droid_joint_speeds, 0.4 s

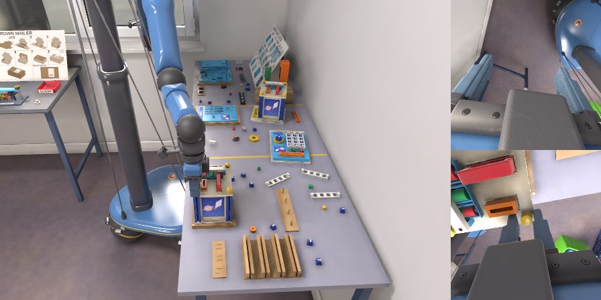R joints 91 21 78 0 -99 -75, 75 -696 153, 0 1 -100, -26 -96 0, 24. L joints 90 -8 121 0 -113 -90, 80 509 194, 0 0 -100, 0 -100 0, 94. Torso joints 815. Base. Camera -50 -1412 846, 24 76 -60, 95 -30 0

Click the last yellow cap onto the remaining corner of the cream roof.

[0.18, 0.10, 0.32, 0.00, -0.41, -0.18, 0.36, 0.00, 0.00, 0.01, 0.00, 0.00, 0.00, 0.00, 0.000, 0.000, 0.000, 0.000]
